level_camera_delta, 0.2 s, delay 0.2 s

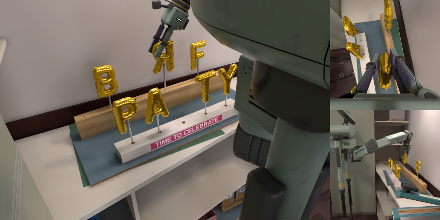R -42 266 800, -52 84 -16, -30 -1 95, 24. Camera 544, -3 53 85, 100 6 0

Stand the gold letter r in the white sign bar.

R514513491500585500490
